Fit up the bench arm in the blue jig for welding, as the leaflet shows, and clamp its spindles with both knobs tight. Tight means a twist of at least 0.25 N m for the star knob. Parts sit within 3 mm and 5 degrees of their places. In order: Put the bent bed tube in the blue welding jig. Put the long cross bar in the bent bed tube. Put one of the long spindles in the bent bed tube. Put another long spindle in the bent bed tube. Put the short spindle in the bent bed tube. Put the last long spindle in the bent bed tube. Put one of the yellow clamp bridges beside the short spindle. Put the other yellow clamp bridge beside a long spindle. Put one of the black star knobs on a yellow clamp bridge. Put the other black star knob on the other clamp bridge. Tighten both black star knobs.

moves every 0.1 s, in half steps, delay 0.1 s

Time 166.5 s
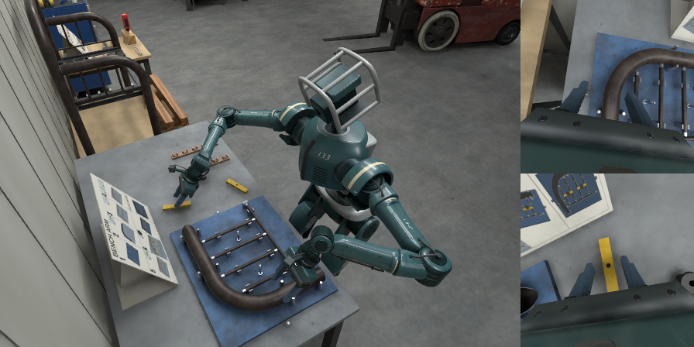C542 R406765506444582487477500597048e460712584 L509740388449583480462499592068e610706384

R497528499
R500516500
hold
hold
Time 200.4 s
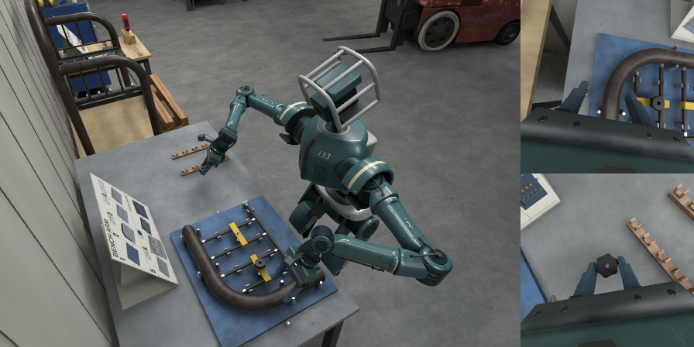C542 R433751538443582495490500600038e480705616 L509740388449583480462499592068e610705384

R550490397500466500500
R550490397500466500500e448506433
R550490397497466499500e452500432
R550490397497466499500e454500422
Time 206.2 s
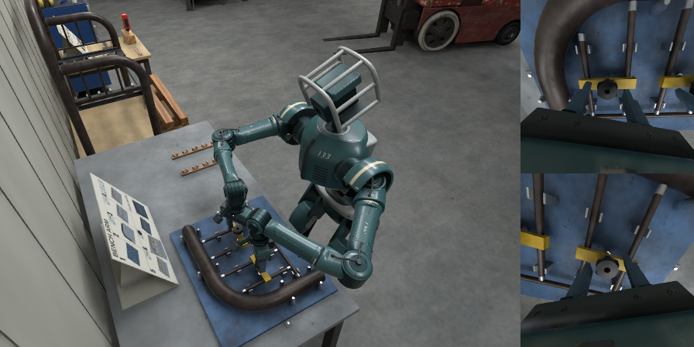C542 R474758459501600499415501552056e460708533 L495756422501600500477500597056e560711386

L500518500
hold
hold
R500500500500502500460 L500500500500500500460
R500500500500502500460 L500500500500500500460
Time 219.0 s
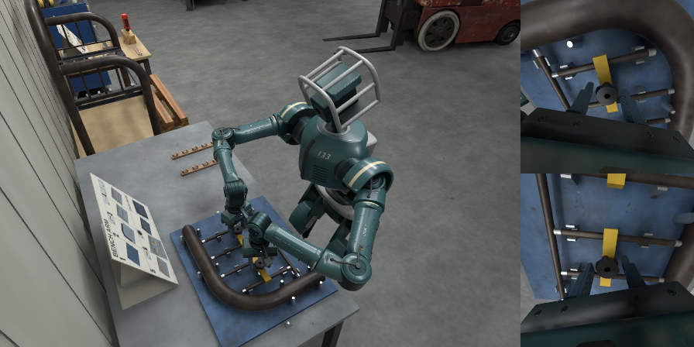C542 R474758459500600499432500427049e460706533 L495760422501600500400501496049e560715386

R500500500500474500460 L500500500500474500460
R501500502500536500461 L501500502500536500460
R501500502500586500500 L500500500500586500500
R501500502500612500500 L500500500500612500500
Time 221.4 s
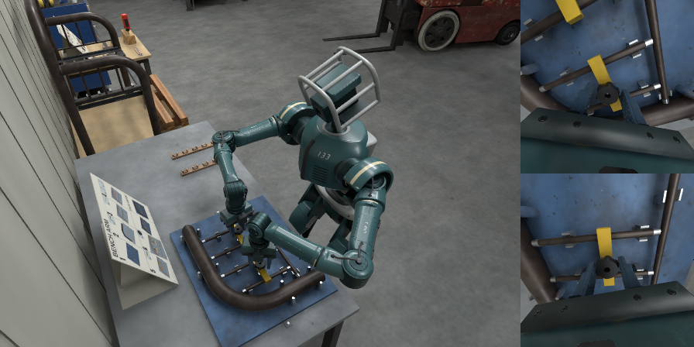C542 R474758459501600499575500566044e460710532 L495760422500600500600500495049e561710386

R500500500501384502500 L500500500500384500500
R500502500501384502500 L500500500500386500500
R500502500500384500500 L500500500500386500500
R500500500500384500500 L500500500500384500500
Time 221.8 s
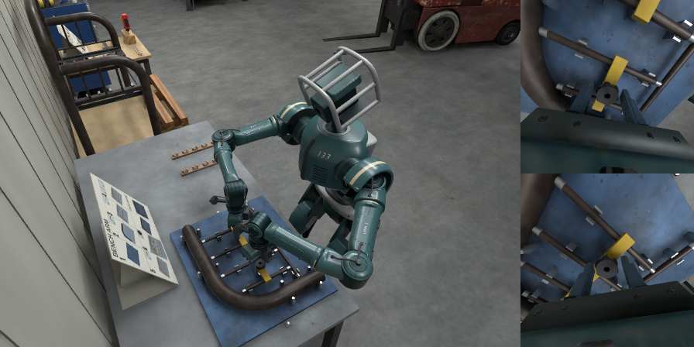C542 R474758459500600499501501600049e460708533 L495760422501600500571500570049e560711386

R500500500500384500500 L500500500500384500500
R500500500498384501500 L500500500500384500500
R500500500498384501500 L500500500500384500500
R500500500501384502500 L500500500500384500500
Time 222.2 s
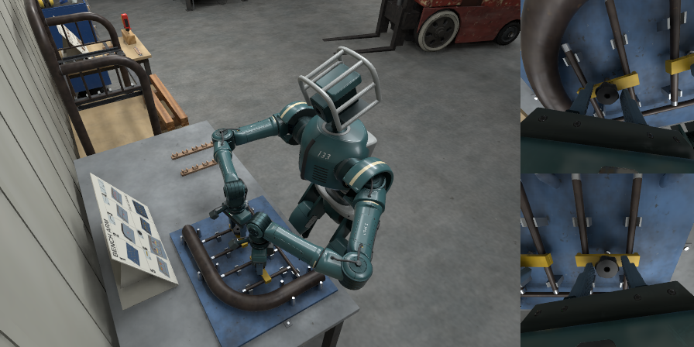C542 R474758459501600499434501575049e460707533 L495760422501600500506500600049e560713386

R500500500501384502500 L500500500500384500500
R500500500500384500500 L500500500500384500500
R500500500500384500500 L500500500500384500500
R500500500500386500500 L500500500500386500500
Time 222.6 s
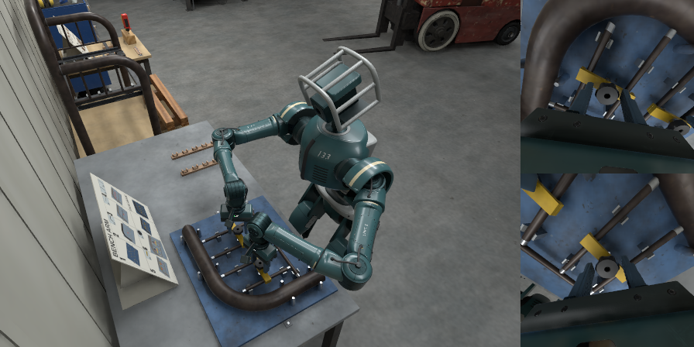C542 R474758459500600499400500491049e460706533 L495760422500600500423500563049e560714386

R500500500500386500500 L500500500499386498500e498500501
R500500500500384500500 L500500500499384498500
R500500500500390500460 L500500500500390500460
R500500500500426500460 L501502502500426500460
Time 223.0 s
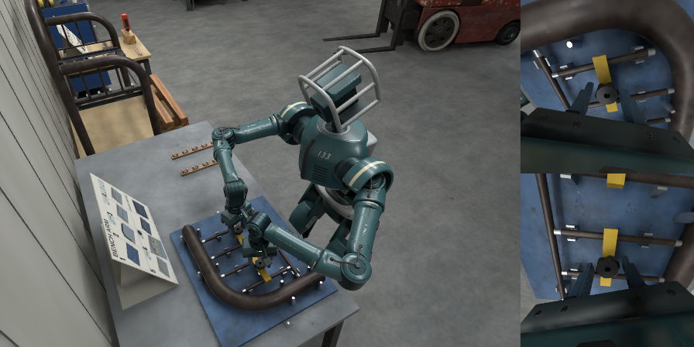C542 R474758459501600500440500420049e460706533 L495760422501600500401501486048e560715387

R500500500500466500460 L500500500500466500460
R500500500500490500460 L500500500500490500490
L500500500500498500490
L500500500500500500490
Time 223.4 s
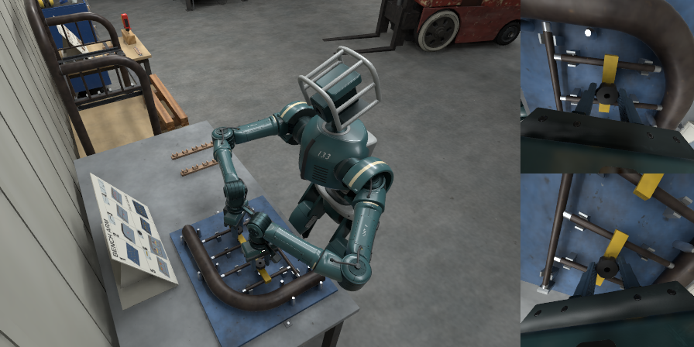C542 R474758458501600499461500408038e460705532 L495760422501600500407501462039e560716387

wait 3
R501500502500548500500 L500500500500548500500
R501500502500594500500 L500500500500594500500
R501500502500614500500 L500500500500614500500
R501500502500616500500 L500500500500614500500
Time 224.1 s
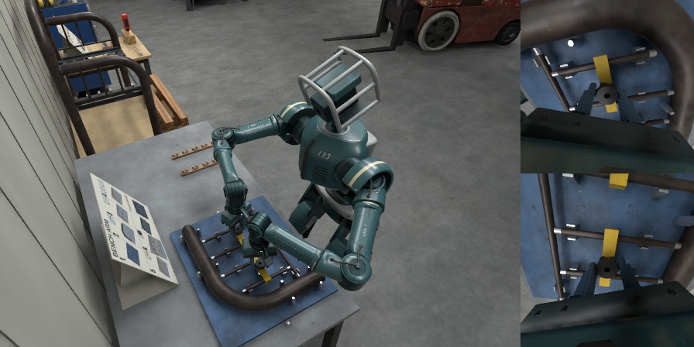C542 R474758458500600499434500425038e460706533 L495760422501600500400501494039e560715387

R501500502500618500500 L500500500500616500500
R501498502499618498500 L500500500500616500500
R501498502499618498500 L500500500500616500500
R501498502500616500500 L500500500500616500500
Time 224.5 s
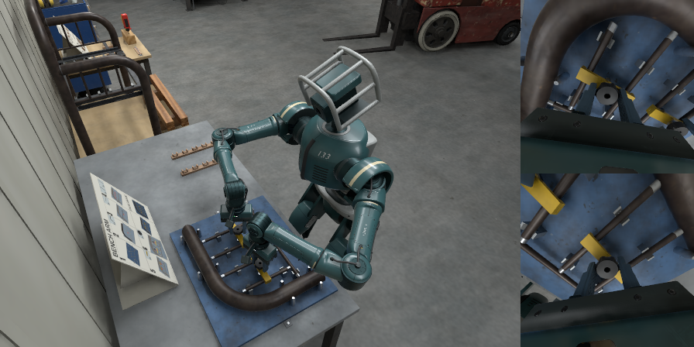C542 R474758458500600499400500498038e460706533 L495760422501600500428501569039e560714386

R501498502499616498500 L500500500500616500500
R501498502499618498500 L500500500500616500500e501488497
R501498502499618498500 L500498500500616500500
R501498502499616498500 L500498500500616500500
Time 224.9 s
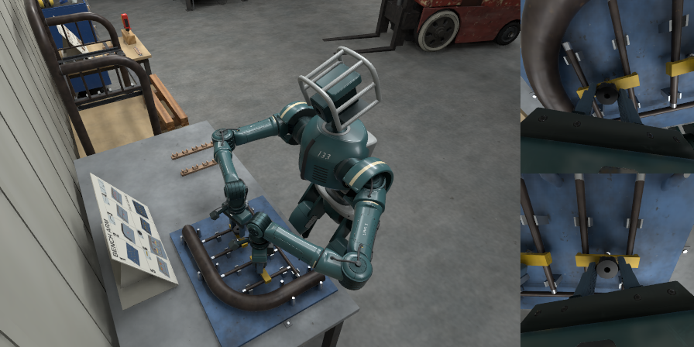C542 R474758458500600499440500580038e460707532 L495760422501600500514500599039e560713386

R501498502499616498500 L500498500500616500500
R501498502499616498500 L500498500500614500500
R501498502499616498500 L500498500500614500500
R501498502497618499500 L500498500500616500500
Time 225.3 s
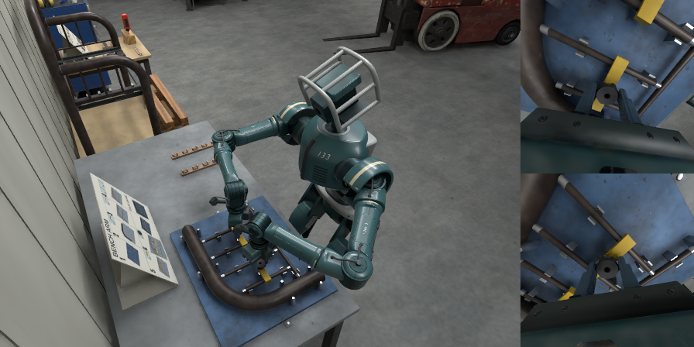C542 R474758458500600500518500598038e460708532 L495760422500600500582500557039e560712386

R501498502497618499500 L500498500500616500500
R500498500497610499511 L500498500500610500510
R500498500497576499500 L500498500500574500500
R500498500497528499500 L500500500499528498500
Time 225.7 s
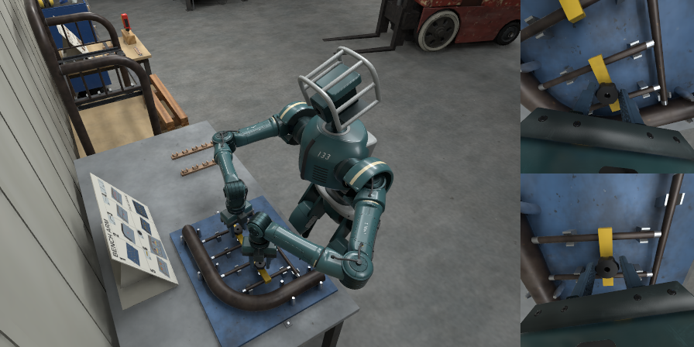C542 R474758459500600500578500563044e460710532 L495760422500600500599500489043e561711386

R500500500500464500500 L500502500499464498500
R500500500500414500500 L500500500500414500500e500498500
R500500500500388500500 L500500500500388500500
R500500500500384500500 L500500500500384500500
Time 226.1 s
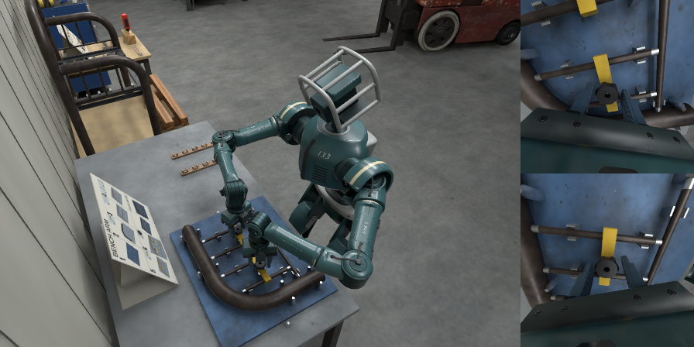C542 R474758459501600499559500581049e460710533 L495760422501600500599499515049e560711386

R500500500501386502500 L501502502500384500500
R500500500499386503500 L500500500500384500500
R500500500498384501500 L500500500500384500500
R500500500500384500500 L500500500500384500500
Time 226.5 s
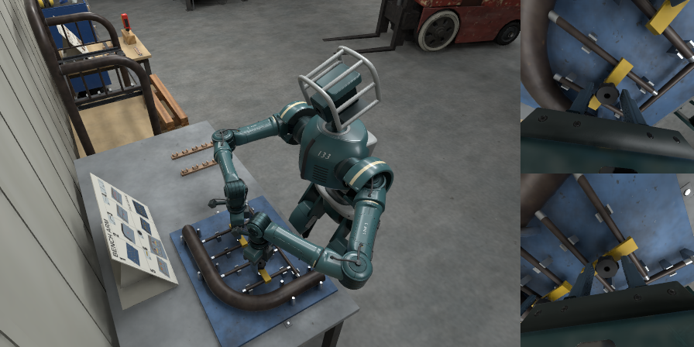C542 R474758459500600499480501598049e460708533 L495760422501600500555499584049e560712386

R500500500500384500500 L500500500498386501500
R500500500500384500500 L500500500498386501500e500502500
R500500500501384502500 L501500502500384500500
R500500500501384502500 L500500500500384500500
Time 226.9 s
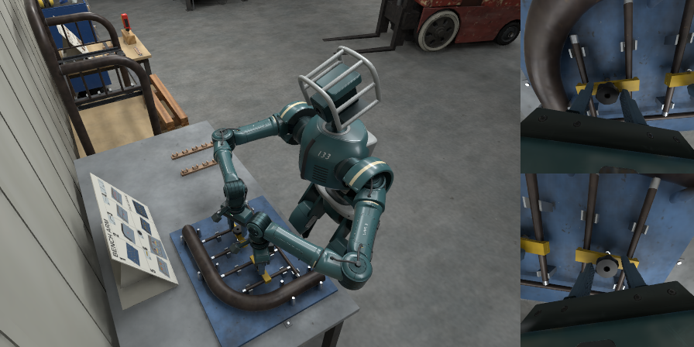C542 R474758459501600499420501560049e460707533 L495760422501600500485500599049e560713386

R500500500500386500500 L500500500500386500500
R500500500500384500500 L500500500500384500500
R500500500500384500500 L500500500500384500500
R502500499500384500500 L500500500500384500500e500500500
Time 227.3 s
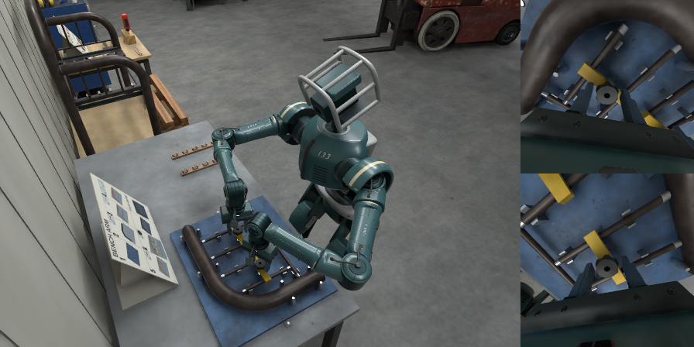C542 R474758459500600500402500481049e460706533 L495760422501600500417501556049e560715386

R500500500500386500500 L500500500500384500500
R500500500500392500460 L500500500500392500460
R500500500500426500460 L500500500500428500460
R500500500500474500460 L500500500500474500460
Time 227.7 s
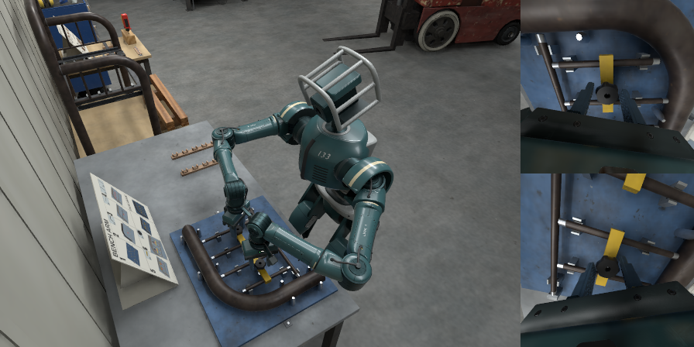C542 R474758458500600499453500412040e460706533 L495760422501600500405501470043e560715386

R501500502500536500490 L500500500500536500461
R501500502500586500490 L500500500500586500500
R501500502500612500490 L500500500500612500500
R500500500499618498500 L500498500500616500500
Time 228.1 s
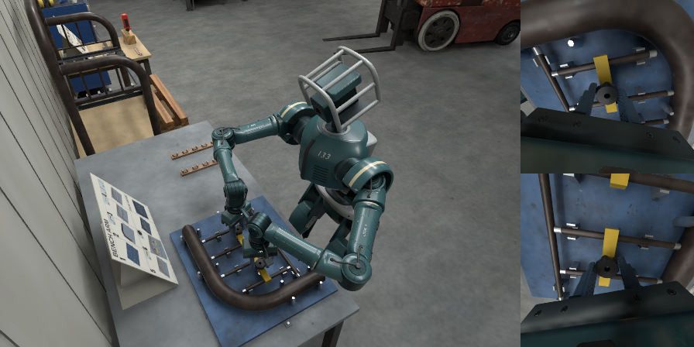C542 R474758458500600499428500431039e460706533 L495760422501600500400501503038e560715386

R500500500499620498500 L500498500500616500500
R500500500499618498500 L500498500500616500500
R500500500499616498500 L500498500500616500500
R500498500499616498500 L500498500500616500500
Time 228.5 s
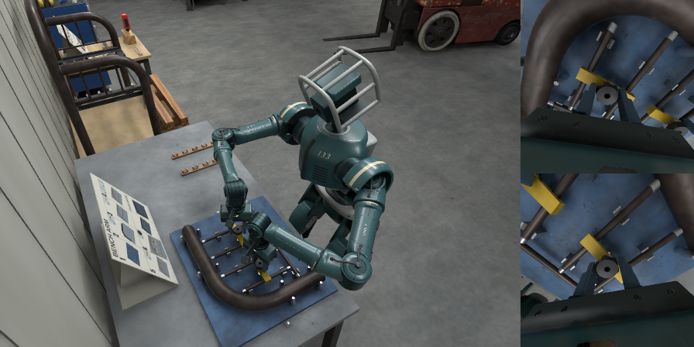C542 R474758458500600499400500499039e460707533 L495760422501600500428500569038e560714386

R500498500499616498500 L500498500500616500500
R500498500499616498500 L500498500500616500500e501488497
R500498500499616498500 L500498500500616500500
R500498500499616498500 L500498500500616500500
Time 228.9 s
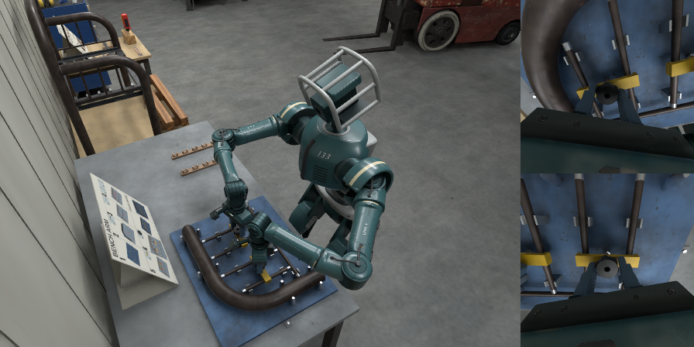C542 R474758458500600500440500580039e460708532 L495760422501600500514500599038e560713386

R500498500499616498500 L500498500500616500500
R500498500499616498500 L500498500500614500500
R500498500497616499500 L500498500500616500500
R500498500497616499500 L500498500500616500500
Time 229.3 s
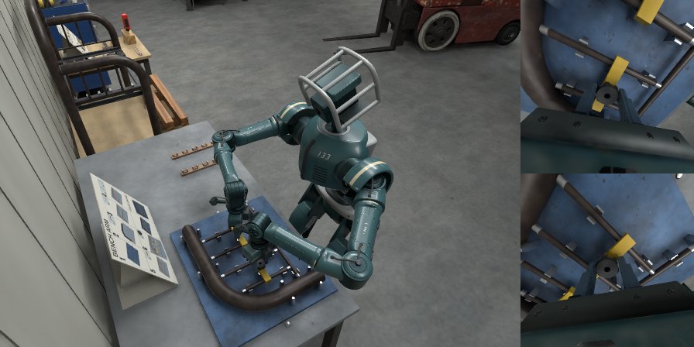C542 R474758458500600500519500598039e460709532 L495760422501600500582500557038e560712386

R500498500497616499500 L500498500500616500500
R500498500498608501510 L500498500500608500511
R501498502500574500500e499496503 L500498500500574500500
R501498502500526500500 L500498500500526500500
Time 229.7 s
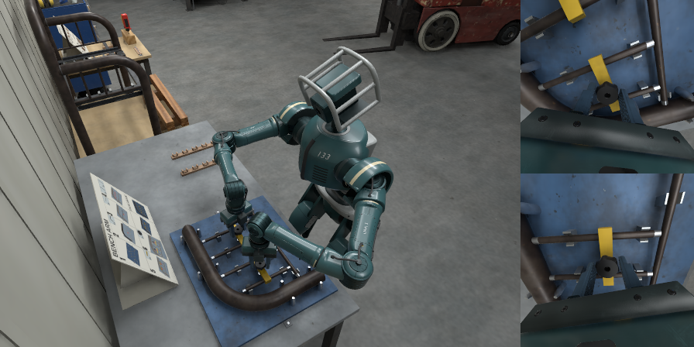C542 R474758458500600500578500562042e460710532 L495760422500600500599500489042e561711386

R500500500500464500500 L500500500500464500500
R500502500498414501500 L500502500499414498500
R500500500498388501500 L500502500502390499500e498500501
R500500500500384500500 L500500500500384500500
